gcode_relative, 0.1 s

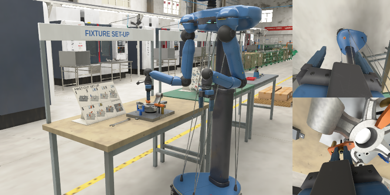R 343 -406 971, 0 0 -100, 41 91 0, 17. L 234 226 1014, 0 0 -100, 0 -100 0, 94. Base. Camera 1337 1572 1432, -43 -88 -20, -90 44 -1

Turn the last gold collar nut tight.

T1 G91 G1 X0.0 Y0.0 Z0.0 A0.0 B0.0 C0.0 S26.2
